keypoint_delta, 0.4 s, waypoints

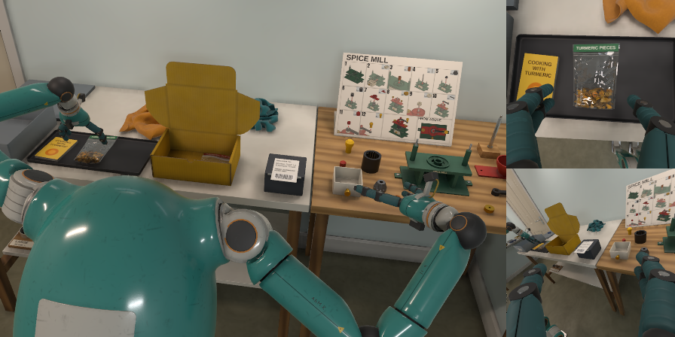R 331 676 889, -43 26 87, 89 27 36, 126, tips 0 -75 146, 12 74 147, -12 74 147. L -519 812 1312, 1 92 40, 98 6 -17, 108, tips 0 63 146, 12 -62 147, -12 -62 147. Base. Camera 1702, 2 57 82, 100 -3 0

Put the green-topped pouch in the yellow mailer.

R500500500 L506555508494500501503501498t500496500i500504500m500504500 B500500500
